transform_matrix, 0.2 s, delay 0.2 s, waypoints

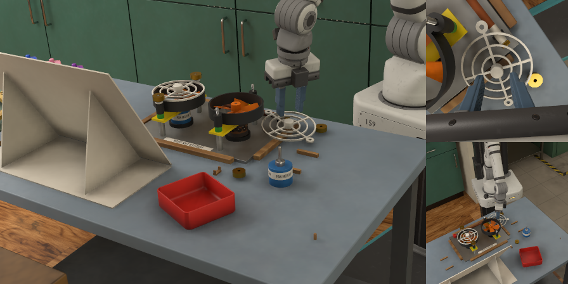R 427 -78 67, -5 -14 -99, -94 35 -1, 36. Base. Camera 1481 894 699, -58 -68 -44, -74 67 -7
matrix: -0.350 -0.936 -0.048 0.427 -0.925 0.353 -0.143 -0.078 0.151 -0.006 -0.988 0.067; gripper: 0.036
base: 0.000 0.000 0.000

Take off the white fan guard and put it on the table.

matrix: -0.316 -0.948 -0.037 0.425 -0.936 0.318 -0.150 -0.083 0.154 -0.013 -0.988 0.037
